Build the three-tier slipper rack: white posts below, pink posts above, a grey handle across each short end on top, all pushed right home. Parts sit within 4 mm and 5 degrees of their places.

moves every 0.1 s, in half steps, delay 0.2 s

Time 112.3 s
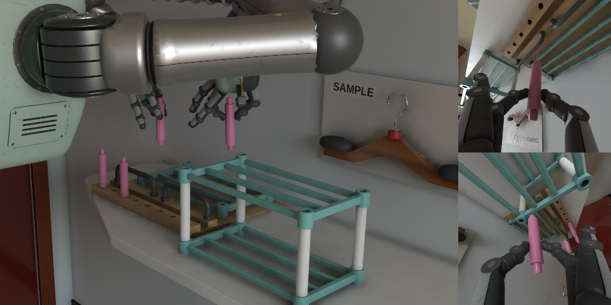C515 R509570597490585552402500481013t500485644i523584643m500516646r477577645e542519494 L465579641552585492515500599013t500516644i523416643m500485645r477419644e352510653

R585494429501520498500 L568480451500476500500
R583494428500520500500 L566482450500476500500
R582496429500520500500 L568482451500476500500
R584498431498522499500e485498432 L568482451500476500500e608464478
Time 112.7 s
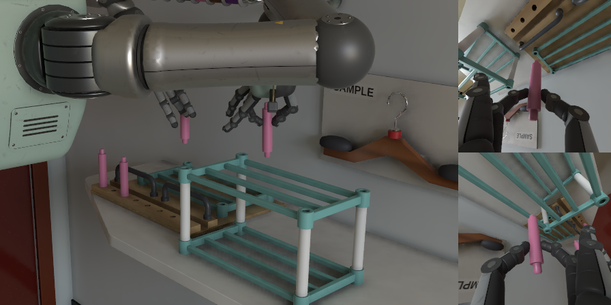C515 R530569581498585553400499498013t500485644i523584643m500516646r477577645e541521470 L483575630552585503493500600013t500516644i523416643m500485645r477419644e377502654

R584496431498522499500 L568482451498476499500e605462468
R584494431500520500500 L567482453499476497500e602468462
R583496432500520500500 L563482455500476500500e600478458
R579496435500520500500 L559482457500478500500e592484455
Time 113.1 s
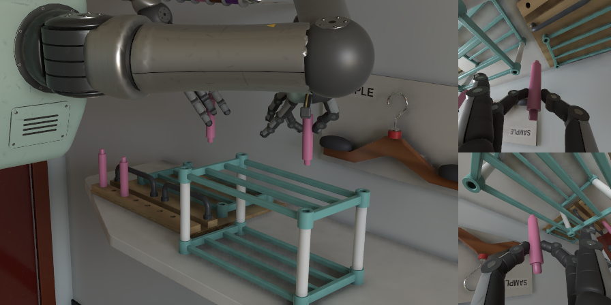C515 R549569566507585553401499514013t500485644i523584643m500516646r477577645e538521455 L498572620551585512475501597013t500516644i523416643m500485645r477419644e399494648

R570496441500518500500 L550486464500482500500e577486455
R558500452498514499500 L539494473501484498500
R539510466499510497500 L524506482501490498500
R521516483499506497500 L511514490500496500500
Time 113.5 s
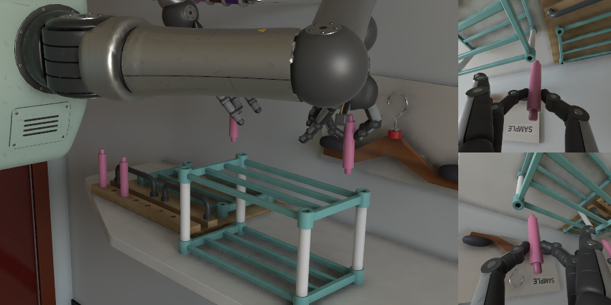C515 R566569553513585551404499527013t500485644i523584643m500516646r477577645e534522447 L510569613548585520461500592013t500516644i523416643m500485645r477419644e416490639

R506510494 L501508498500498500500
R497500501500502500500m500458472
hold
hold
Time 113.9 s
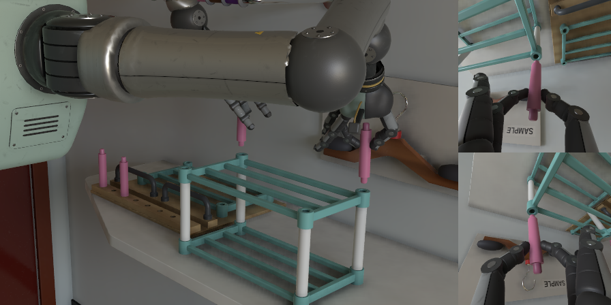C515 R569572550515585551404499529013t500485644i523584643m500516646r477577645e533523445 L512571612548585521459500591013t500516644i523416643m500485645r477419644e420491637

hold
hold
R497498501
hold
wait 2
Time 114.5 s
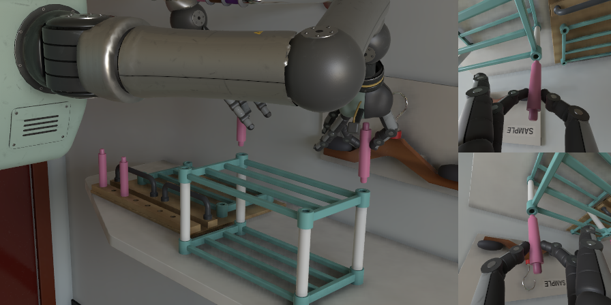C515 R569572550515585551404499530013t500485644i523584643m500516646r477577645e533523445 L512571611548585521459500591013t500516644i523416643m500485645r477419644e420491637

R494498501 L494498501
R493496503
R493496503 L494498501
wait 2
L497500501
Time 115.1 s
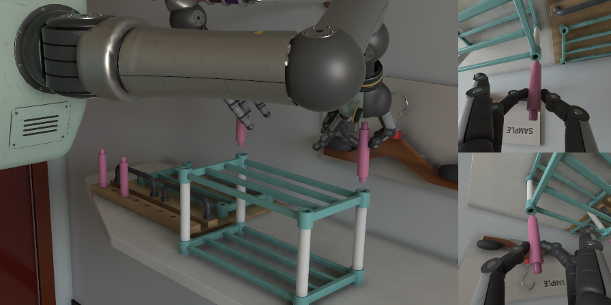C515 R569571551515585551404499530013t500485644i523584643m500516646r477577645e533522445 L512571612548585521459500591013t500516644i523416643m500485645r477419644e419491637

R498502499502500501500 L498504499
R501506498501500503500 L499508497
R503510499501500503500 L501512498
R502510501501498503500 L503514499
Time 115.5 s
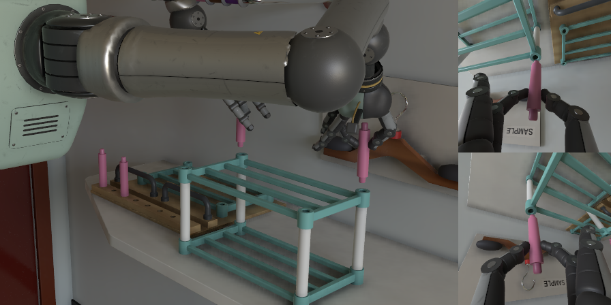C515 R569572551514585551405498530013t500485644i523584643m500516646r477577645e533523445 L512572611548585521459500591013t500516644i523416643m500485645r477419644e420492637

R500516500501500503500 L501518498
R497520501 L498522499
R496522499500500500500 L496522499
R496520499 L496522499
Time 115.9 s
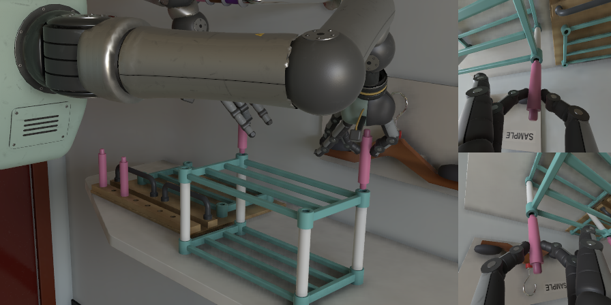C515 R570576551513585551405496530013t500485644i523584643m500516646r477577645e533524445 L513576611548585521459500591013t500516644i523416643m500485645r477419644e421495637

R496512499 L496514499
hold
hold
hold
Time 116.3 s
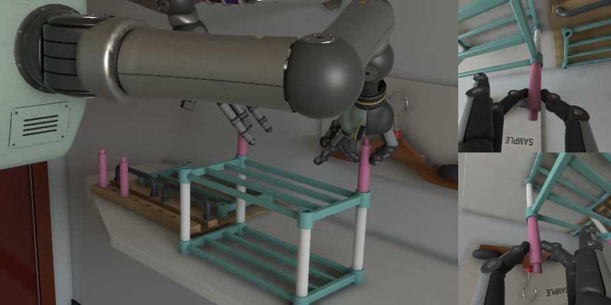C515 R570579551513585552404496529013t500485644i523584643m500516646r477577645e533525445 L513579611548585521459500591013t500516644i523416643m500485645r477419644e422496638

Rt500521490i500504497m500466480 L497502501t500479490i500496498m500532482
R497498501t500507497i500501499m500487495 L497500501t500493498i500499499m500512496
Rt500499500i500501500m500500501 Lt500501500i500501500m500500501
Rm500501500 Li500501501m500499500
R497498501 L497500501t500501500
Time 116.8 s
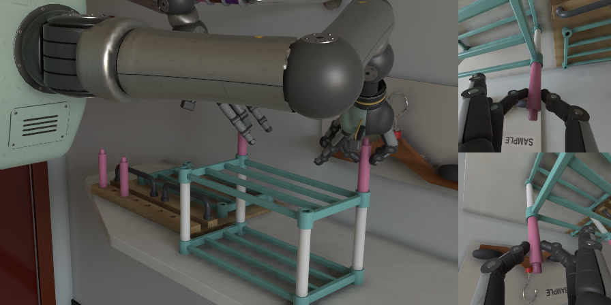C515 R570579551512585551404496529015t500484644i523582644m500516646r477577645e533525445 L513579611548585521459500591014t500517644i523415643m500485646r477419644e422496638

Rt500499500m500500499 Lm500500499
R497496501t500497500i500504498m500502500r500505498 L497498501t500503500i500498499m500497500r500496498
R497490498t500493500i500508495m500505500r500511495 L493492500t500505500i500497498m500496500
R492462480t500492500i500509494m500506500r500517491 L482472495m500495500
R481434466t500495500i500512491m500503500r500516490 L469452489t500503500i500494496m500497500r500493495e478468500
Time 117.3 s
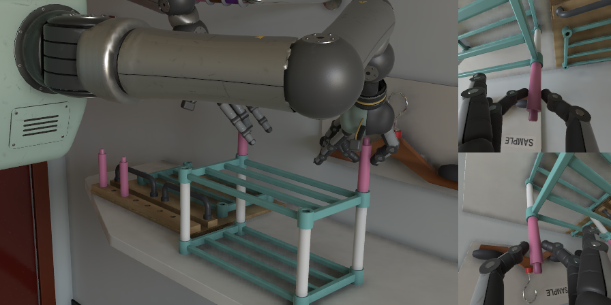C515 R570579551512585551404496529019t500482644i523585643m500519646r477578645e533525445 L513579611548585521459500591019t500519644i523415643m500483646r477419644e422496638

R462424482500494500500r500513491 L453444491498502499500i500490493r500490493e464466507
R444436513500488500500i500505496r500509493 L444452502500508500500t500501501i500486489m500499501r500489493e449476519
R429470547500484500500i500504497r500506495 L439484527500516500500t500501501i500490492m500499501r500487491e433502537
R422502568498480499500i500504497r500504497 L438514548500520500500i500494495r500490492e417524551
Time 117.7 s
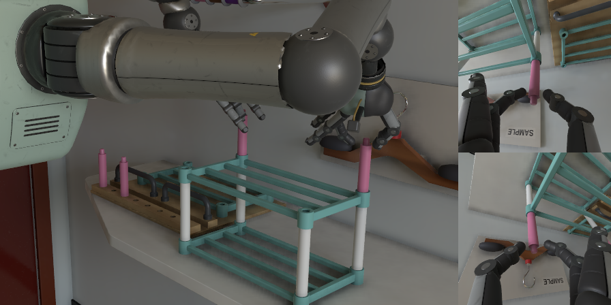C515 R565566547511585552404496526030t500475644i523596635m500523646r477597634e532521443 L506570609549585520461500592027t500523644i523409639m500478646r477410639e413490640

R417522575498478499500 L435528555500524500500t500501500i500495496e407536551
R417528572501480498500i500504496 L435528551500524500500r500496497e403540546
R416530567501480498500i500504496 L435526548500524500500e401542538
R417528565500480500500r500501499 L433524547500524500500i500496497e400540528
